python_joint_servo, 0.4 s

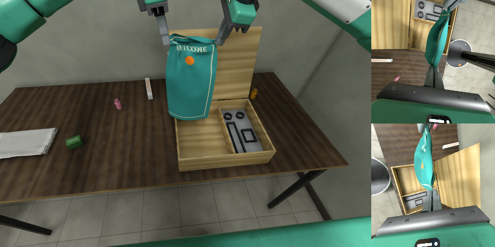R joints 102 40 -71 103 89 -95 -29, 611 -155 488, 37 17 -91, 93 0 38, 2. L joints 106 14 -78 72 109 -104 -26, 621 -3 489, -8 -15 -99, -100 1 8, 2. Torso joints 699. Base. Head -6 49. Camera 134 -10 687, 65 -6 -75, -10 -100 0
right.servo_j([1.776, 0.701, -1.244, 1.794, 1.561, -1.649, -0.503])
right.gripper.move(0.002)
left.servo_j([1.852, 0.238, -1.370, 1.248, 1.898, -1.810, -0.462])
left.gripper.move(0.002)
torso.move(0.699)
base.move(0.000, 0.000, 0.000)
head.move(-0.099, 0.848)

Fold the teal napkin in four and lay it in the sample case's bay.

right.servo_j([1.776, 0.701, -1.244, 1.793, 1.561, -1.650, -0.504])
right.gripper.move(0.004)
left.servo_j([1.851, 0.237, -1.370, 1.246, 1.898, -1.810, -0.463])
left.gripper.move(0.005)
